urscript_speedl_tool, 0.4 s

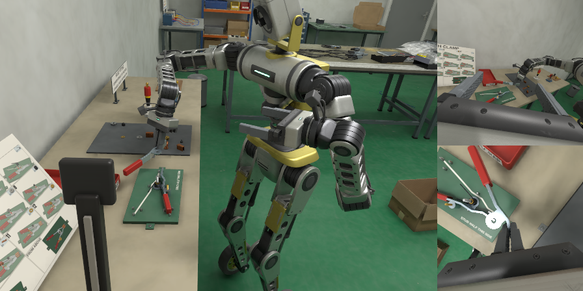R -187 562 987, -17 96 -21, -75 1 66, 5. L 108 302 689, -84 7 53, 53 -2 85, 110. Base. Camera 648, 3 48 88, 100 -6 0

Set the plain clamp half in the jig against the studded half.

speedl(in_tool([0.132, -0.131, 0.066, 0.16, 0.12, -0.60]), a=5) # right
rq_move(254) # right
speedl(in_tool([0.000, 0.000, 0.000, 0.00, 0.00, 0.00]), a=5) # left
rq_move(0) # left
set_base([0.000, 0.000, 0.000])
